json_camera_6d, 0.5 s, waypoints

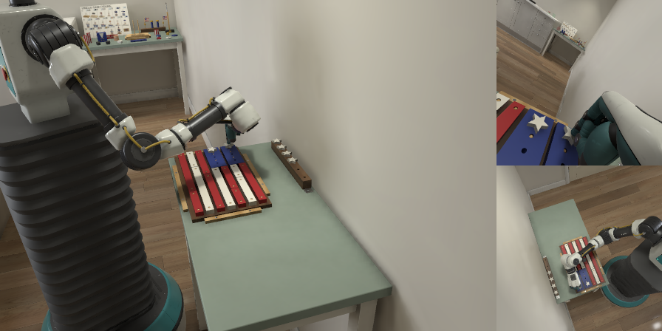R -64 -84 1389, -11 67 73, -18 -74 65, 0, tips 21 44 80, 18 48 125, 6 43 74, -10 40 66, -22 38 60. Base. Camera 663, -4 -87 -49
{"arm": {"position": [-0.064, -0.084, 1.389], "rotation": [-0.977, 0.058, -0.206, -0.181, -0.737, 0.651], "gripper": 0.000, "thumb": [0.021, 0.044, 0.080], "index": [0.018, 0.048, 0.125], "middle": [0.006, 0.043, 0.074], "ring": [-0.010, 0.040, 0.066], "little": [-0.022, 0.038, 0.060]}, "base": [0.000, 0.000, 0.000]}

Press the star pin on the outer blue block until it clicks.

{"arm": {"position": [-0.065, -0.067, 1.396], "rotation": [-0.977, 0.060, -0.203, -0.181, -0.737, 0.651], "gripper": 0.000, "thumb": [0.022, 0.045, 0.081], "index": [0.017, 0.048, 0.125], "middle": [0.006, 0.043, 0.074], "ring": [-0.010, 0.040, 0.066], "little": [-0.023, 0.038, 0.061]}, "base": [0.000, 0.000, 0.000]}
